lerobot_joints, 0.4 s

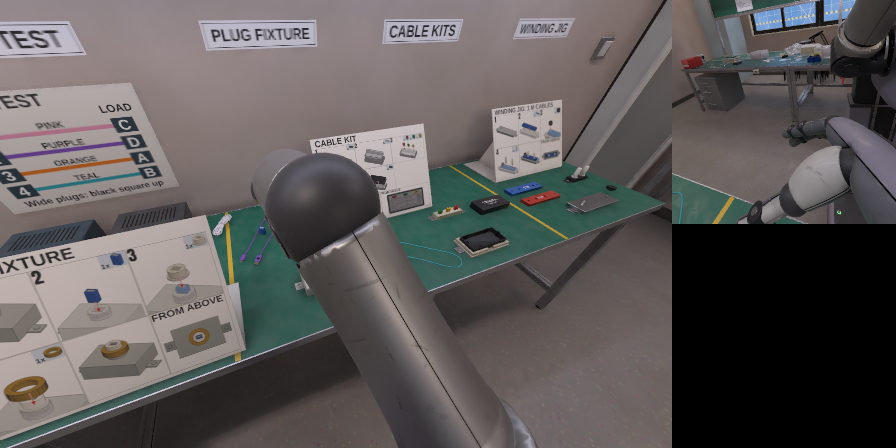R joints 140 -11 -6 82 153 107 29, 422 -264 1018, -9 -82 -56, -99 13 -2, 81, tips 13 -11 103, 20 89 104, 5 90 105, -9 34 55. Torso joints 674. Base. Camera 126 -44 1356, 67 -36 -64, -48 -88 0
{"j1.pos": 139.5, "j2.pos": -11.1, "j3.pos": -5.8, "j4.pos": 81.6, "j5.pos": 152.8, "j6.pos": 107.0, "j7.pos": 29.1, "grip.pos": 100, "thumb_x.pos": 12.6, "thumb_y.pos": -10.6, "thumb_z.pos": 103.2, "index_x.pos": 19.8, "index_y.pos": 88.9, "index_z.pos": 104.3, "middle_x.pos": 5.2, "middle_y.pos": 89.6, "middle_z.pos": 105.3, "ring_x.pos": -8.6, "ring_y.pos": 33.7, "ring_z.pos": 55.2, "t1.pos": 673.6, "forward.pos": 0.0, "left.pos": 0.0, "turn_left.pos": 0.0}

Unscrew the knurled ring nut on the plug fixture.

{"j1.pos": 139.6, "j2.pos": -11.2, "j3.pos": -5.8, "j4.pos": 81.7, "j5.pos": 152.9, "j6.pos": 107.1, "j7.pos": 29.2, "grip.pos": 100, "thumb_x.pos": 12.5, "thumb_y.pos": -10.3, "thumb_z.pos": 103.3, "index_x.pos": 19.9, "index_y.pos": 88.9, "index_z.pos": 104.3, "middle_x.pos": 4.8, "middle_y.pos": 89.6, "middle_z.pos": 105.3, "ring_x.pos": -8.7, "ring_y.pos": 33.8, "ring_z.pos": 55.1, "t1.pos": 673.6, "forward.pos": 0.0, "left.pos": -32.3, "turn_left.pos": 3.9}
